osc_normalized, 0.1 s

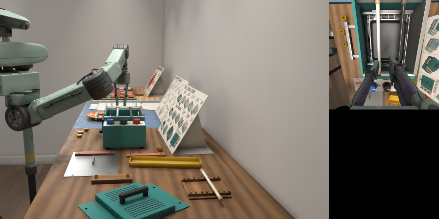R 476 373 194, -1 -1 -100, 88 47 -1, 24. Base. Camera 1209 -1003 473, -34 92 -20, 94 35 2

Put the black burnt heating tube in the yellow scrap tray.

[0.036, 0.105, -0.031, 0.000, 0.000, 0.000, 0.59, 0.000, 0.000, 0.000]
